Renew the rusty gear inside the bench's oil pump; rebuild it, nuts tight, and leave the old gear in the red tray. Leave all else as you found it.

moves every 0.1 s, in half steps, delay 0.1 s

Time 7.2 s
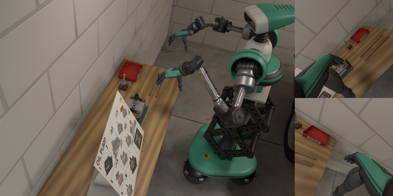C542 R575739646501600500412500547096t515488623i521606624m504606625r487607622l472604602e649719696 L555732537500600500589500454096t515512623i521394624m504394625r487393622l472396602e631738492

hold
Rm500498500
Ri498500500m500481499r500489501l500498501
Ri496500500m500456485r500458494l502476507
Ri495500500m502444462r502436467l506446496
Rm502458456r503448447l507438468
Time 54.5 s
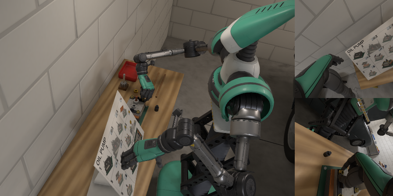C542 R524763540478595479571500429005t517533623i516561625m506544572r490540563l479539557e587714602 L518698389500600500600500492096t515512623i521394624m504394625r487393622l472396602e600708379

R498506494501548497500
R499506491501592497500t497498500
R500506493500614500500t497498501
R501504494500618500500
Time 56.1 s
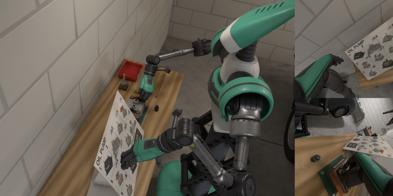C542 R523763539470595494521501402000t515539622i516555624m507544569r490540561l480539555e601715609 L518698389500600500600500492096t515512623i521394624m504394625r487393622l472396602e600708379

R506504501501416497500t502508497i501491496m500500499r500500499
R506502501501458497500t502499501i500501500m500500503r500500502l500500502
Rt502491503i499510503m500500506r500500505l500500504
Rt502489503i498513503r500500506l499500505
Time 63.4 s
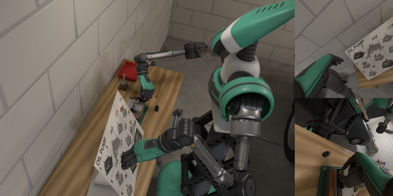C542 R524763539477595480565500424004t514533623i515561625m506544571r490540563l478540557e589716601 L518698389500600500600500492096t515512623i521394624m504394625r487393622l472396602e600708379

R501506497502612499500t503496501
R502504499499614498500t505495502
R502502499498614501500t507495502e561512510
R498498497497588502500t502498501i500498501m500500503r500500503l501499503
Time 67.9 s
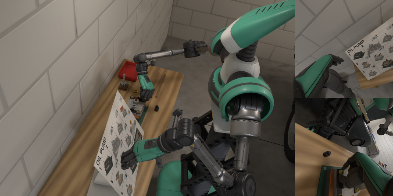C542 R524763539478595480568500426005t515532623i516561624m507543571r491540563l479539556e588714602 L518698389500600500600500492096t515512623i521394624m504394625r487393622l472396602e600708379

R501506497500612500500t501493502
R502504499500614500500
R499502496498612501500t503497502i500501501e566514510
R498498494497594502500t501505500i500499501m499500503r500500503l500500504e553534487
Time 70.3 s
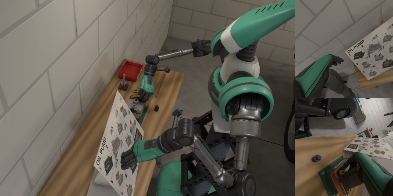C542 R523763539470595500506502400008t514529624i516560625m506544571r491540562l479539557e602715609 L518698389500600500600500492096t515512623i521394624m504394625r487393622l472396602e600708379

R496498498498558501500
Rt501505500
Rt501505498i500495498r500501500
R502500499499486503500t502513496i502488496m500500497r500501498l500500498
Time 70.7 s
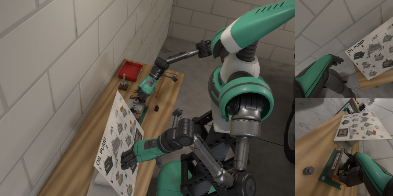C542 R523763539473595512462501407007t514531625i516562626m506544574r490540566l479539559e608716609 L518698389500600500600500492096t515512623i521394624m504394625r487393622l472396602e600708379

R503502501500448500500t502519493i503482493r500500497l501500497e482488505
R502502503500412500500t502515495i502486495m500500497r500500497
R502504503499394498500t502514495i502487495m500500497r500500497l501501497
R504504502499390498500t502514495i502487495m500500497r500500497
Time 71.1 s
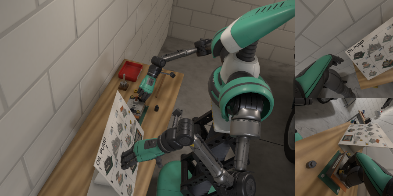C542 R523763539470595503493501400000t514537623i516556624m506544571r490540563l479539557e604714610 L518698389500600500600500492096t515512623i521394624m504394625r487393622l472396602e600708379

R503506501499388498500m500500497r500500497l500500498
R501506502499400498500t501511496i502489496l500500498
R503506501501438497500t499505498i501494497m500500501r500500501l500500501
Rt499497501i500504501m500500504r500500504l500499504
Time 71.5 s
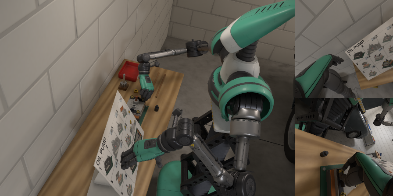C542 R524763540476595481562500422000t517538623i516555624m506544568r490540560l479540554e590715603 L518698389500600500600500492096t515512623i521394624m504394625r487393622l472396602e600708379

R503508498502494499500t499492502i499509502m500500506r500500503l500499503
R503508498502510499500t499492502i499510502m500499504r500500502
R501508497502552499500t499492502i498509502m500500502r500500502l500500502
R499508496502592499500t500493501i499503500m500500501
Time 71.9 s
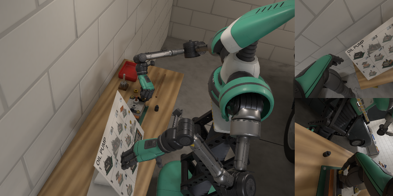C542 R524763539478595479569500428004t515534624i516562625m506544574r490540563l479539557e588715602 L518698389500600500600500492096t515512623i521394624m504394625r487393622l472396602e600708379

R501508497500610500500t501492501r500500502
R500506500499612498500i500499500l500500501
R501504502499612498500t505493502r500500501
R499498498498600501500t502502501i500498500
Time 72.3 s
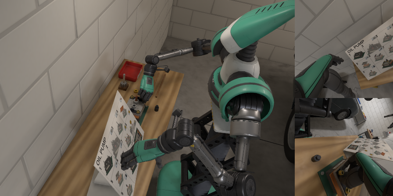C542 R523763539470595499508502400010t513529624i515564625m506544574r490540565l479539559e601714609 L518698389500600500600500492096t515512623i521394624m504394625r487393622l472396602e600708379

R498498497499562503500t500506500i500495500
Rt500508499i501494500
Rt500504499i500498500
R500500500498490501500t501508498i501495498m500500499r500500499l500500499
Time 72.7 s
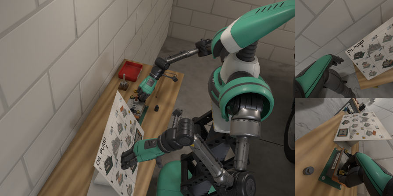C542 R523763539472595512462501407007t515530625i515560626m506544574r490540566l479539560e607715610 L518698389500600500600500492096t515512623i521394624m504394625r487393622l472396602e600708379

R503502501500452500500t501514496i502490496m500500497r500500497l500500497e484488505
R502502503500416500500t502519494i503485494l501500497
R501502504499394498500t502519493i502485494m500500497r500500497
R501504504499390498500t503519493i502484493m500500497r500500497l501501497
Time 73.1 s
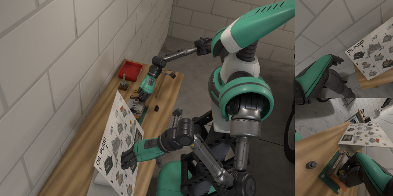C542 R523763539469595504491501400003t514533624i516558625m506544572r490540564l479539557e604713611 L518697389500600500600500492096t515512623i521394624m504394625r487393622l472396602e600708379

R502504503499388498500m500500497
R501506502499398498500t501511497i502491497l500500499
R503508501501434497500t498503499i501496499m500500501r500500501l500499501
R502508499501472497500t497499500i500500499m500500502r500500502l500500502
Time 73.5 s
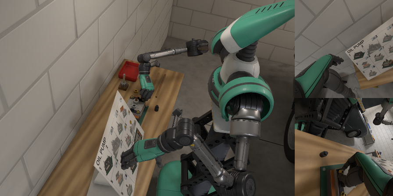C542 R524763540476595481561500421001t518535624i516558624m506544569r490540561l479540555e590714604 L518698389500600500600500492096t515512623i521394624m504394625r487393622l472396602e600708379

Rt497498500i500501499l500500502
Rt497497501i500501500
Rt498498500
Rt498499500
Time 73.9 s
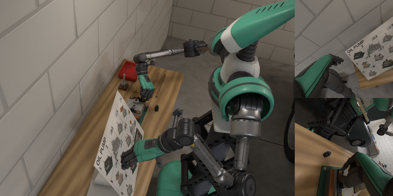C542 R524762540479595479571500429004t517533624i516560624m506544571r490540563l479539557e587714602 L518697389500600500600500492096t515512623i521394624m504394625r487393622l472396602e600708379

Rt497499500
hold
R499508496500510500500t497498501
R498510494500550500500t496498501
R499510491502590499500
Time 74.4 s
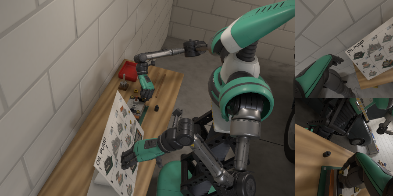C542 R524763539477595480567500425005t517532624i516560625m506544571r490540563l479539557e587714602 L518698389500600500600500492096t515512623i521394624m504394625r487393622l472396602e600708379

R500510493502612499500
R499508496500616500500
R499502496498614501500e571514514
R498500497497606502500t502503500i499504501m500500503r500500503l500500503e558534491
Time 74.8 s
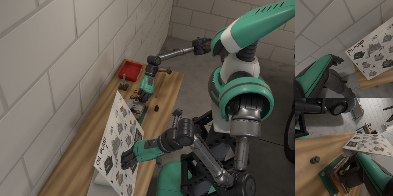C542 R523763539470595503497502400007t512530624i516560624m506544571r490540563l479539557e601713610 L518698389500600500600500492096t515512623i521394624m504394625r487393622l472396602e600708379

R498498497497570502500t503505499i499500500
R497498499499530503500t503510498i500495499m500500501r500500501l500500501
Rt503511497i501492498m500500497r500500497l501500498
R499500498500496500500t503511497i501492498r500500497
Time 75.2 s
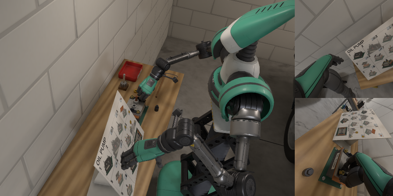C542 R523763539472595514458501409004t513532624i516559624m506544573r490540565l478539559e609718608 L518698389500600500600500492096t515512623i521394624m504394625r487393622l472396602e600708379

R502502499500462500500t503512497i501492498m500500497r500500497l501500497
R503504501500422500500t503513496i501492497m500500497r500500497
R504504502499396498500t503515496i502490497m500500497l500500498
R502504503499388498500t503516495i502488496m500500497r500501498l500501498
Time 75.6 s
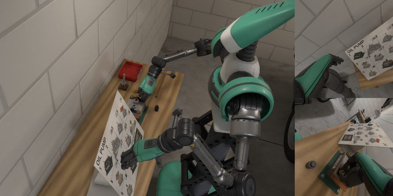C542 R523763539469595504492501400003t513533624i516558625m507544569r490540561l479539556e605715610 L518697389500600500600500492096t515512623i521394624m504394625r487393622l472396602e600708379

R504504502499386498500t504516495i502487495m500500497r500501498
R503506501499392498500t502513496i502489496
R500508500501426497500t499505499i501497499m500500501r500499500l500499500
R501510497501464497500t496500500i500501500r500499501l500499501
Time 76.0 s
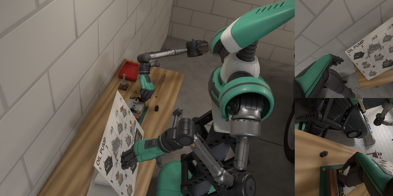C542 R524762539475595482562501422003t518533624i516558625m507544566r490541559l479540554e591714604 L518697389500600500600500492096t515512623i521394624m504394625r487393622l472396602e600708379

Rt496499500i500502500
R502512496499502498500t496498500i500502500
R499512496499540498500t496498500i499502500
R498512494501582497500
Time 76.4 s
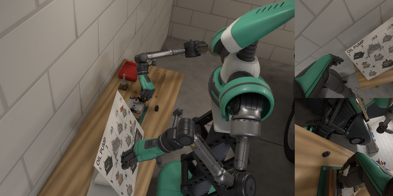C542 R524762539477595480566501425006t517531624i516560625m507544568r491540560l479539555e588714602 L518697389500600500600500492096t515512623i521394624m504394625r487393622l472396602e600708379

R499510496501606497500t497499500i500501500
R499508496500612500500t498499500
R498502497498610501500e565502522
R498500497497606502500t502502500i499501501m499499507r500500506l500500505
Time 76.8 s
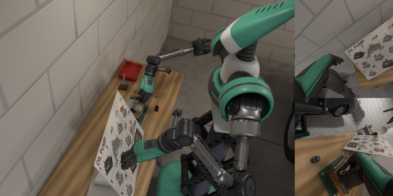C542 R523763539470595502500502400008t512530624i516560625m507544568r491540560l479539555e601714609 L518698389500600500600500492096t515512623i521394624m504394625r487393622l472396602e600708379

R497498499497574502500t503506500i500498501
R499498498499534503500
Rt502504499i500498499m500500501
R499500498500498500500t503511497i501492497m500500498r500501498l501500498
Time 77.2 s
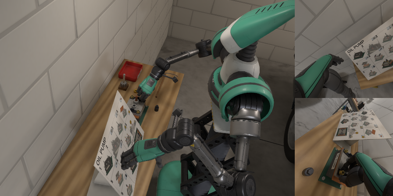C542 R523763539472595513460501408005t513531625i516560626m506543574r491540566l478539560e608716610 L518698389500600500600500492096t515512623i521394624m504394625r487393622l472396602e600708379

R500502500500466500500t503518494i502486494m500500497r500500497
R503502501500428500500t504520493i503485494m500500497l501500497
R504504502500402500500t504521493i503485494m500500497r500500497l501500497
R502506503499390498500m500500497r500500497
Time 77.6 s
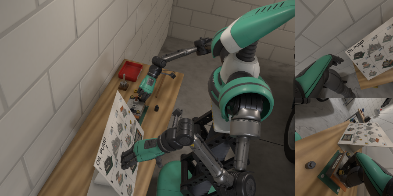C542 R523763539469595504490501400000t512535623i516556624m506544572r491540563l479539557e605713611 L518697389500600500600500492096t515512623i521394624m504394625r487393622l472396602e600708379

R502506503499386498500t505518494i502485494m500500497l500500498
R502508503501386497500t503516495i501487495r500500498l500500498
R503508501501416497500t500507498i501494498m500500499r500500499l500500499
R503508501501458497500t499499500i501500500m500500502r500500501l500500501
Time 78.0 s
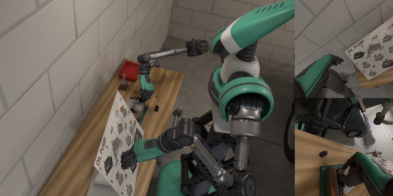C542 R523763539475595482562501421000t514536624i516557624m506544569r491540560l479539554e591714605 L518698389500600500600500492096t515512623i521394624m504394625r487393622l472396602e600708379

R506508501501488497500t500497500i501502500m500500502
Rt500497500i500502500
R503508501499530498500t501497500i500502499
R499506498500574500500i500501500
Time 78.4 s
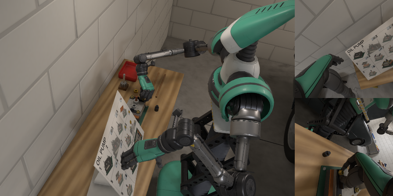C542 R524763539478595480569500427003t511533623i517558624m506544570r491540561l479539556e587714602 L518698389500600500600500492096t515512623i521394624m504394625r487393622l472396602e600708379

R500506500502604499500t503498501
R503504501502612499500
R502502499500612500500t505496502e568496527
R502500496498608501500t508495502i499503501m500500503r500500502l500500502e563522502
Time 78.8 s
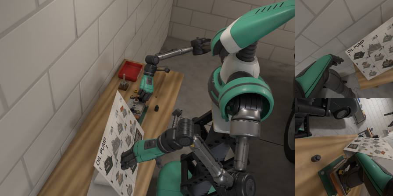C542 R523763539470595500506502400003t509534623i517559624m506544570r491540561l479539556e599713609 L518698389500600500600500492096t515512623i521394624m504394625r487393622l472396602e600708379

R501498497497582502500t505499501m500500504r499500505l500500504
R499498498497542502500t502509498i499496499m500500502r499501503l500500503
Rt501517495i501487496m500500497r499501499l500501499
R497500499500500500500t502521493i503482493m500500497r500500497l501500497
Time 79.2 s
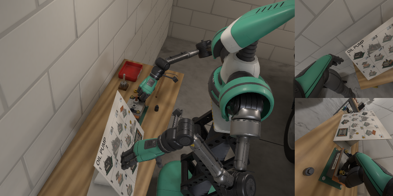C542 R523763539472595513461501408005t515531624i516559625m506544573r490540565l479539559e608716609 L518698389500600500600500492096t515512623i521394624m504394625r487393622l472396602e600708379

R500502500500472500500m500500497r500500497l501500497e491494504
R504504499502430499500t504519494i502487495m500500497r500500497l501501498
R506506501502400499500m500500497r500500497l500500498
R504506502499388498500m500500497l500500498
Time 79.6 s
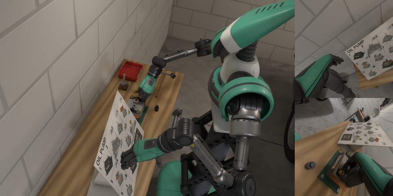C542 R523763539469595505490502401000t513535624i516556624m506544569r490540561l479540555e606715610 L518698389500600500600500492096t515512623i521394624m504394625r487393622l472396602e600708379

R504506502499386498500t505518494i502487495m500500497r500501497l500500498
R504508502499386498500t501513496i502489496m500500497r500500498
R503508501498412497500t500510497i501492497m500500499r500500499
R504508499499454496500t500502499i500500499m500500502r500500502l500500502
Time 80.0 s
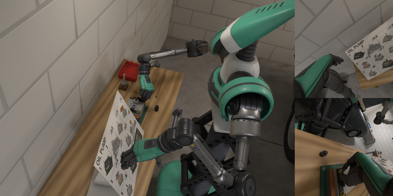C542 R523763539475595482562501421000t515538623i517554623m506544565r490540558l479540553e592714604 L518698389500600500600500492096t515512623i521394624m504394625r487393622l472396602e600708379

R504508499501484497500t501495501i499508502m500500505r500500506l500499503
Rt501493501i499510502r500500506
Rt502492501i498511503m500500502
Rt502494501i498510502m500500502r500500502l500500502
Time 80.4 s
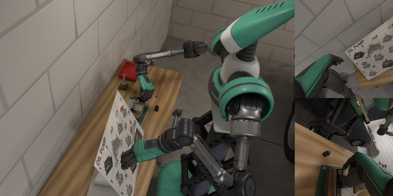C542 R524763539479595479571500429003t513533624i516559624m506544570r490540564l479539556e587715601 L518698389500600500600500492096t515512623i521394624m504394625r487393622l472396602e600708379

Rt503494501i499504501m500500502r500500502
Rt504495501i500499500m500500502
Rt504495502m500500502l500500502
R501508504500518500500t504495502m500500502
R502506506500548500500t505495502
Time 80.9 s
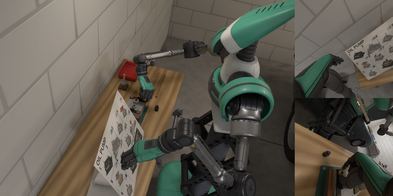C542 R524763539479595479571500429008t513531624i515564626m506544572r490540566l478539558e587715601 L518698389500600500600500492096t515512623i521394624m504394625r487393622l472396602e600708379

R502506506499570498500l501500501
R502506503499578498500i500499500
R502506503499560498500t504503501i501494500
R501506502499530498500t502505500
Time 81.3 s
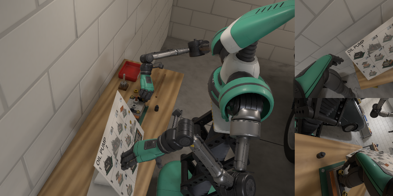C542 R523763539471595490537501407009t513530624i515564626m506544574r490540566l479539560e596714607 L518698389500600500600500492096t515512623i521394624m504394625r487393622l472396602e600708379

Rt499504499i500498500
R499502498500498500500t500509497i501493497r500500499l500500499
R500502500500480500500t500509497i501492497m500500498r500500497l500500498
R499502503500454500500t501512497i502490497m500500497l500500497
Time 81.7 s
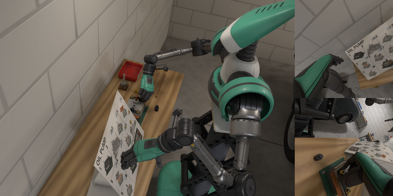C542 R524763540471595493524500403006t515531625i516560626m506544574r490540566l479539560e599714608 L518698389500600500600500492096t515512623i521394624m504394625r487393622l472396602e600708379

R499502503500432500500t500513497i502489497r500500497
R499502503500424500500t499514496i502488496m500500498
R498504501500440500500t497512497i502489497r500500498l500500499
R502504499501468497500t494506498i501495498m500500501r500500501l500500501
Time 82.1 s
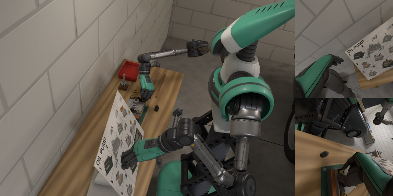C542 R524763540475595482560500420006t522532625i515561626m507544571r490540563l479539557e591715603 L518697389500600500600500492096t515512623i521394624m504394625r487393622l472396602e600708379

Rt492500499i500501499m500500502r500500502l500500502
R501504497500496500500t492498500i500503500r500501504l500500503
R498504497500524500500t492498500i500503500m500500502r500500502
R497502492500568500500t491499499r500500502
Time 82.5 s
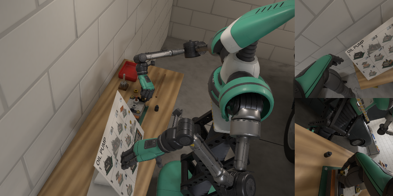C542 R524763540479596479570500429007t521531624i515562625m507544572r490540564l479539558e587715602 L518697389500600500600500492096t515512623i521394624m504394625r487393622l472396602e600708379

R497502492501600502500t491499499i500502500
R497500492499612503500t492500499i499502500
R497500495498612501500t496501500
R498498494498608501500t502505499i500496499r500500499e562516507
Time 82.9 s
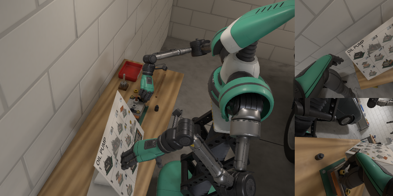C542 R524763540471596496519502402010t512529624i515564625m507544574r490540566l478539559e600714608 L518698389500600500600500492096t515512623i521394624m504394625r487393622l472396602e600708379

R497496495499584503500t505509498i501492498m500499497r500500497l501500498
R498496497498544504500t505509498i502491498m500500497
Rt503509498i501492498m500500497r500500497l501500497
R502500499500500500500t502510497m500500497r500500497
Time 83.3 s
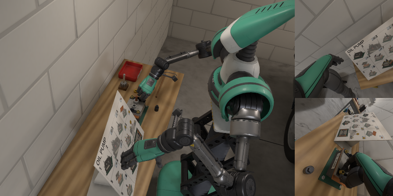C542 R523763540472595512463501407003t513533623i516559624m507544572r490540564l479539558e608717609 L518698389500600500600500492096t515512623i521394624m504394625r487393622l472396602e600708379

R503500501500476500500t502511497i501492498m500500497l500500498e493496500
R504502502502436499500t502512496i501491497m500500497r500500497l500500498
R503504505502406499500t503513496i502489496m500500497l500501498
R503504505500392500500t503514496i502487496m500500497r500501498l500501498
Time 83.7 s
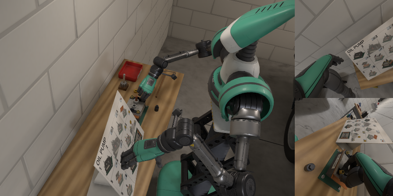C542 R523763540470595507481501402002t513535623i516558624m507544568r491540561l479539555e607716609 L518698389500600500600500492096t515512623i521394624m504394625r487393622l472396602e600708379

R503504505499388498500t503514496i503486495m500500497r499501498l500501498
R503504505499388498500t503515495i503485494l500501498
R503506505501412497500t501507498i501493498l500500499
R503506505501452497500t500499500i499501500m500500502r501499501l500500501
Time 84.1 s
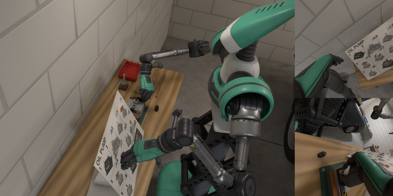C542 R523763539474595483554500416000t513536623i517558624m507544565r490541558l479541553e592715604 L518698389500600500600500492096t515512623i521394624m504394625r487393622l472396602e600708379

R503504505503484498500i499502500m500500502
Rt501499500
R502504503502524499500
R502504499502566499500
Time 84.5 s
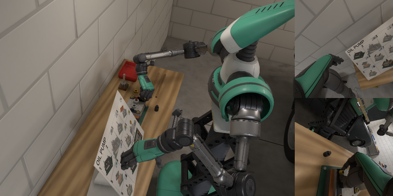C542 R524763539479595479571500429003t511534623i516560624m507544566r491540559l478541554e587715601 L518698389500600500600500492096t515512623i521394624m504394625r487393622l472396602e600708379

R502504499502600499500
R502502499500612500500
R502502499500612500500t505499500
R501500497500610500500e560506516
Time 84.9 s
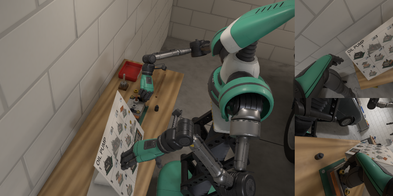C542 R523763539471595495521501402002t510535623i516560624m507544566r491540559l478541554e600715608 L518698389500600500600500492096t515512623i521394624m504394625r487393622l472396602e600708379

R497496495498590501500t503503500i500497500m499499507r499501506l501498505
R498496497498550504500t501511497i501490497m499499505r499501504l501499503
Rt502519494i503484494m499500500r499502500l501500500
Rt502518494m500500497r500500497
